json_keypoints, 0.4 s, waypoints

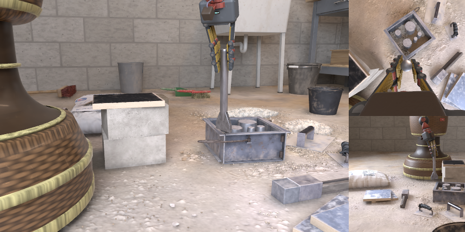R 520 -392 321, 40 4 -92, 13 -99 1, 22. Camera -255 -720 347, 82 53 -21, 54 -84 0
{"arm": {"points": [472.2, -397.4, 430.6, 517.5, -371.5, 320.5, 522.8, -413.4, 320.9]}}

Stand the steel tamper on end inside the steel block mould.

{"arm": {"points": [623.9, -352.0, 433.3, 678.7, -360.1, 326.4, 672.5, -379.1, 326.5]}}
